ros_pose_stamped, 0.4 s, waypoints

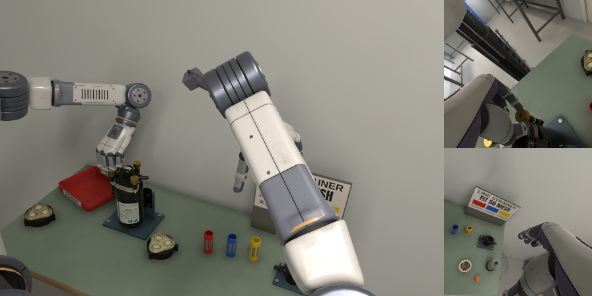R 514 -216 473, 0 0 -100, 100 0 0, 96, tips 15 -12 123, 21 106 124, 4 106 125, -13 107 122, -28 104 102. L 544 302 205, 0 0 -100, 98 22 0, 7, tips 15 -31 124, 16 -62 125, 7 -43 73, -10 -40 65, -21 -39 59. Camera 13 -544 875, 66 55 -52, 67 -74 6
right_pose: {position: {x: 0.5138, y: -0.2158, z: 0.4734}, orientation: {x: 0.707, y: 0.707, z: 0.000, w: 0.000}}
right_gripper: {position: 0.0960}
right_thumb: {thumb_x: 0.0149, thumb_y: -0.0120, thumb_z: 0.1231}
right_index: {index_x: 0.0211, index_y: 0.1056, index_z: 0.1242}
right_middle: {middle_x: 0.0039, middle_y: 0.1063, middle_z: 0.1253}
right_ring: {ring_x: -0.0125, ring_y: 0.1067, ring_z: 0.1216}
right_little: {little_x: -0.0281, little_y: 0.1044, little_z: 0.1022}
left_pose: {position: {x: 0.5442, y: 0.3016, z: 0.2052}, orientation: {x: 0.624, y: 0.781, z: -0.001, w: 0.001}}
left_gripper: {position: 0.0069}
left_thumb: {thumb_x: 0.0147, thumb_y: -0.0308, thumb_z: 0.1242}
left_index: {index_x: 0.0161, index_y: -0.0620, index_z: 0.1247}
left_middle: {middle_x: 0.0066, middle_y: -0.0434, middle_z: 0.0732}
left_ring: {ring_x: -0.0098, ring_y: -0.0402, ring_z: 0.0652}
left_little: {little_x: -0.0215, little_y: -0.0394, little_z: 0.0587}

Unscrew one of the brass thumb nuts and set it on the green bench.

right_pose: {position: {x: 0.5135, y: -0.2160, z: 0.4735}, orientation: {x: 0.707, y: 0.707, z: 0.000, w: 0.000}}
left_pose: {position: {x: 0.5428, y: 0.3017, z: 0.2057}, orientation: {x: 0.508, y: 0.861, z: 0.000, w: -0.001}}
left_gripper: {position: 0.0000}
left_thumb: {thumb_x: 0.0206, thumb_y: -0.0675, thumb_z: 0.1067}
left_index: {index_x: 0.0224, index_y: -0.0285, index_z: 0.1078}
left_middle: {middle_x: 0.0066, middle_y: -0.0434, middle_z: 0.0682}
left_ring: {ring_x: -0.0098, ring_y: -0.0402, ring_z: 0.0611}
left_little: {little_x: -0.0206, little_y: -0.0399, little_z: 0.0549}
